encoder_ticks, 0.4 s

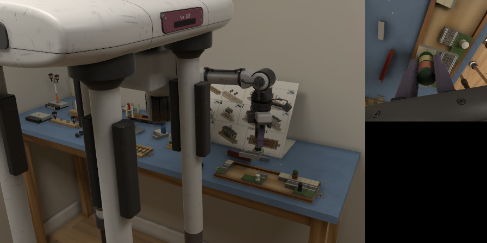R joints -38 86 87 131 -89 -95 -36, 564 -163 122, 0 1 -100, -83 -55 0, 23. Torso joints 676. Base. Camera -561 -545 655, 79 49 -36, 52 -86 -2
1611,3030,3035,3536,1030,964,1641,23,676,0,0,2048

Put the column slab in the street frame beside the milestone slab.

1599,2997,3118,3548,1103,1003,1681,0,675,0,0,2048
